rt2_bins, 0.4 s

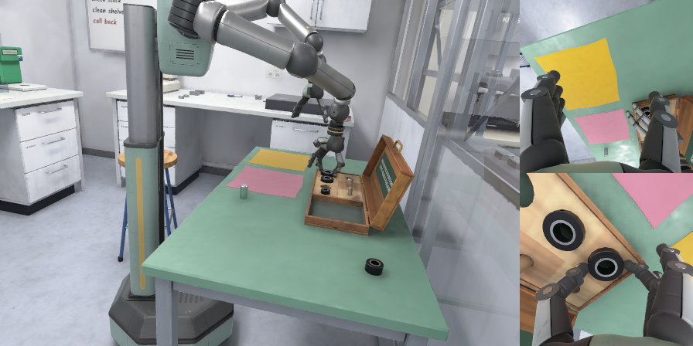R 600 -97 45, -2 3 -100, -53 85 4, 52, tips 0 -36 145, 23 78 145, 0 34 147, -23 78 145. L 571 171 204, 0 0 -100, 79 -61 0, 126, tips 0 76 145, 23 -74 147, 0 -74 147, -23 -74 147. Base. Camera 183 -1344 465, 11 94 -33, 99 -9 8

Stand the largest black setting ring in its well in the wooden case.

0 125 97 155 128 125 120 138 128 125 128 128 134 125 128 131 128 128 134 125 128 128 128 128 128 128 0 128 128 128 128 128 128 128 128 128 128 128 128 128 128 128
